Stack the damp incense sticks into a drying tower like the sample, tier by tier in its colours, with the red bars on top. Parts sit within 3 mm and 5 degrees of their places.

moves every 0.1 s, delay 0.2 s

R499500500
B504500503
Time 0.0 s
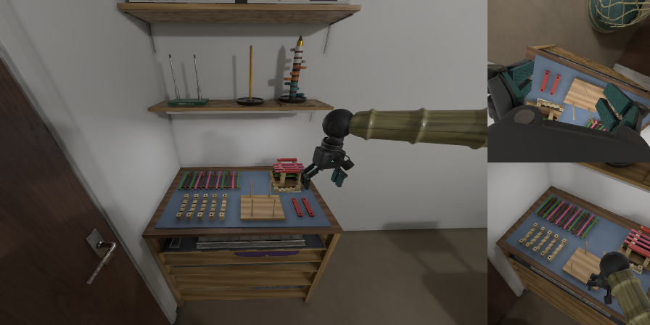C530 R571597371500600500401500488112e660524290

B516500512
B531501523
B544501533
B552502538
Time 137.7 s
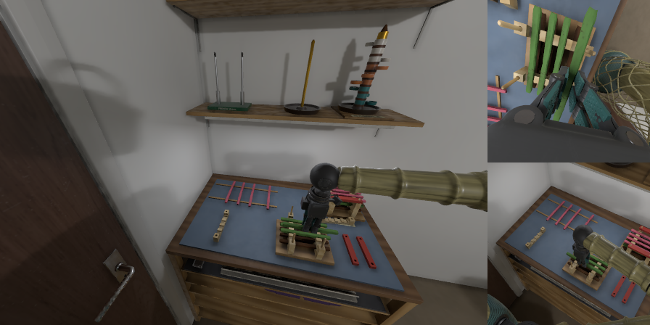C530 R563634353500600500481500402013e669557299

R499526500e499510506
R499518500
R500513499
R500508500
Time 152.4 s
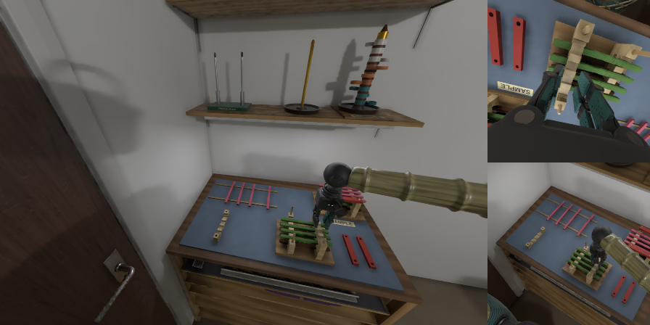C530 R579636364499600500402499519029e674563290

R448498510
R446502510500501500500
R447504509e465481545
R447506509e463485544
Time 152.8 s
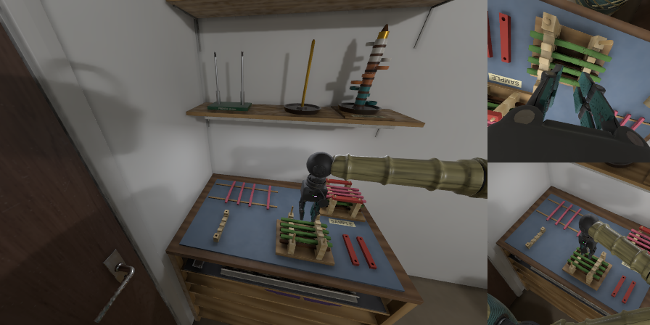C530 R562630367501600500402501520032e665553303

R448508509e462487541
R448508510e459488540
R447508509e457490539
R448509509e455493537
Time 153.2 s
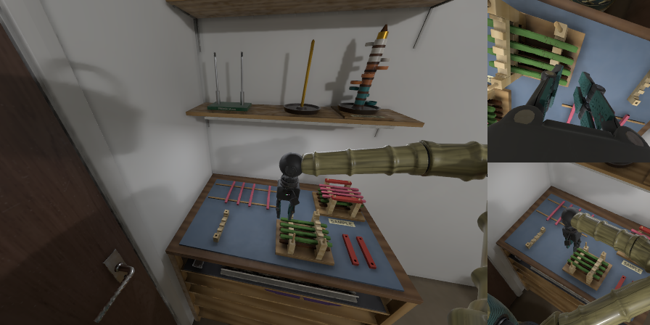C530 R539633371501600500402501520032e648545322

R448510509501501501500e455496534
R448510510e454498532
R449510509e452501531
R449511509e452502529
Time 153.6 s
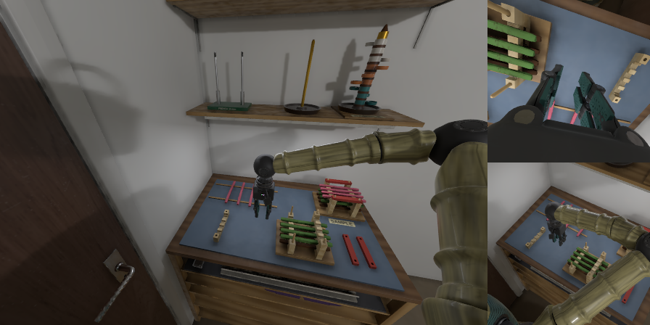C530 R517637374500600500402500521032e629541338

R449513509e451505527
R449514509e450507525
R449515509500501501500e450509523
R451516509e453510520
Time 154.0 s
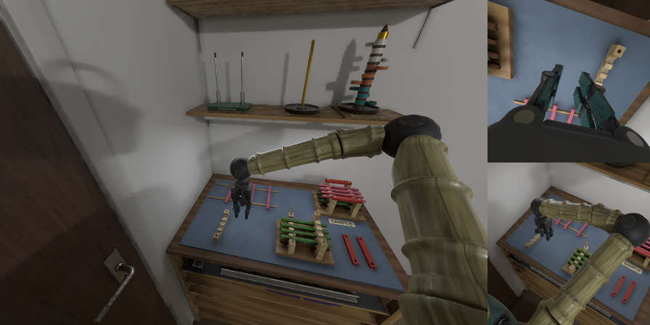C530 R495642378500600500402500521032e608541351

R458517507e459511516
R468517506e467511512
R482517504501500500500e480510508
R493516502e491509505
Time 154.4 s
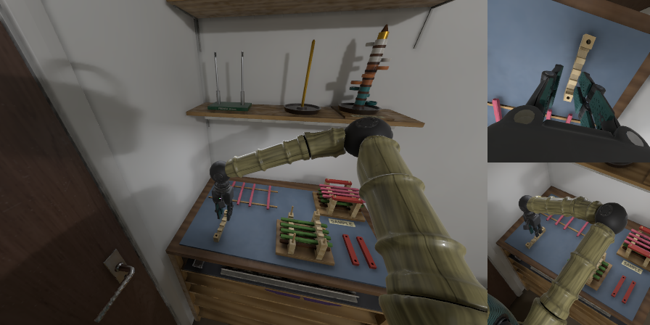C530 R476649381500600499402500522032e588545359

R499511500
R500507499
R500503500
R500501500
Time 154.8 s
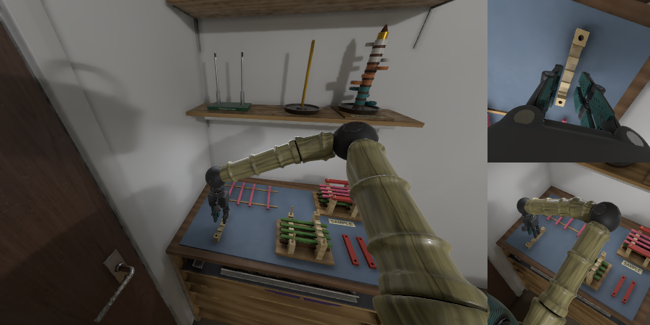C530 R472655382500600500403500522032e582549362

hold
hold
hold
R500507500
R500515500
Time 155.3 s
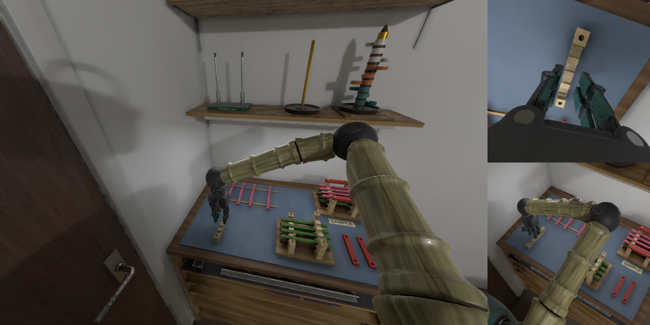C530 R472656382500600500402500522032e582549362

R500521500e497514504
R500522501
R501520500
R500514500
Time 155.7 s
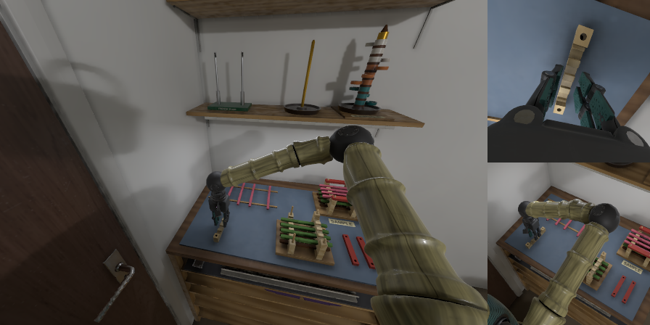C530 R473662382500600500403500522032e581552363

R500508500
R499505500
hold
hold
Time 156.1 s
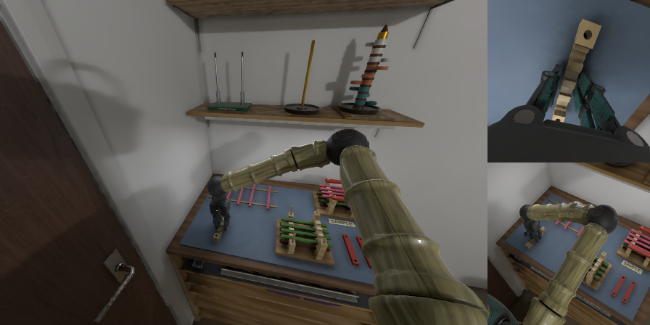C530 R473668382500600500403500522032e580555364

R500500499500501500486
hold
R500500500500500500500
hold
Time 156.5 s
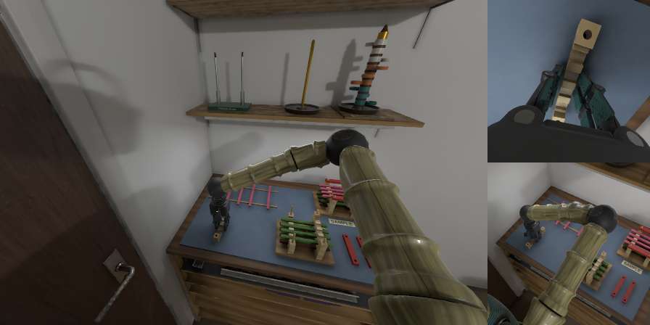C530 R473668382500600500403500523028e579556364

hold
hold
R501490500e505496498
R504480499e509491496
R518472496e523484491
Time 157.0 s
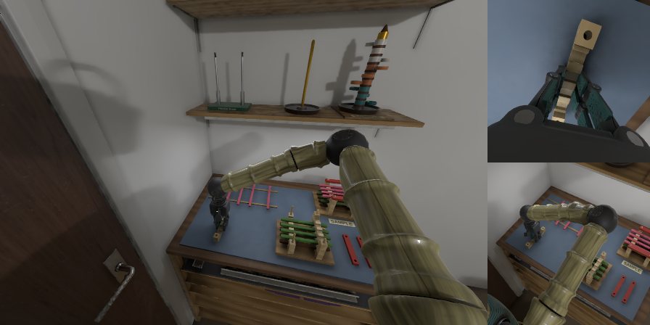C530 R473668382500600500403500523022e579556364

R533469492e537481486
R542470491e546481482
R545473491499499500500e547484480
R546476490e547486478
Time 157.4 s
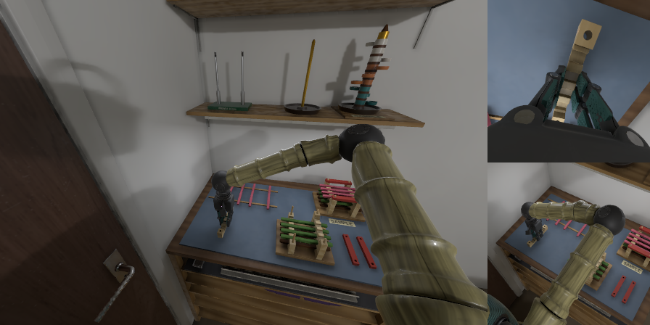C530 R480658381500600501403500523022e589550360

R547477490e548487475
R548477490e548490473
R548478490e547493471
R548479490499499499500e547494469
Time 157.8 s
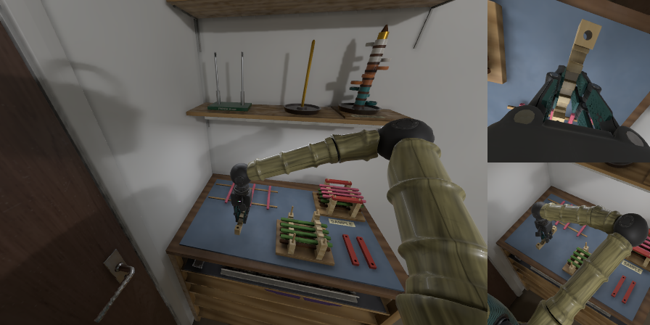C530 R500647377499600500402499522022e610543351

R548479490e546497467
R549480489e546499465
R549481489500499499500e544502463
R549481490e543504461
